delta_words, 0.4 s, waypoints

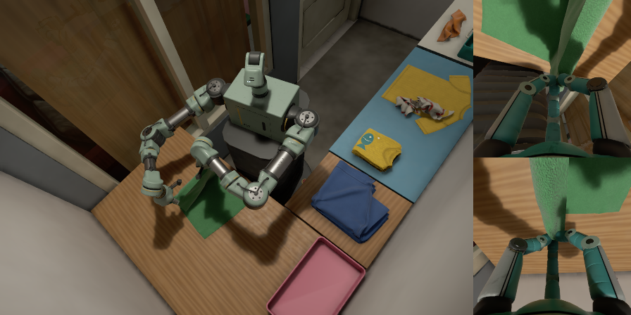R -520 1251 440, -5 100 7, 12 8 -99, 1, tips 0 -8 145, 15 7 145, 0 1 145. L -320 1196 584, -10 98 15, -99 -8 -15, 4, tips 0 19 144, 5 3 146, -5 2 146. Base. Camera 2204, -14 88 45, 99 16 0

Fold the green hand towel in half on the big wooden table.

R left 31 up 9 away 36 tipaway 2 tipleft 2 open 26t500524484i469484477m527483473 L left 31 up 9 away 38 tipaway 5 tipleft 4 open 26t500480489i465514468m533514469 B500500500
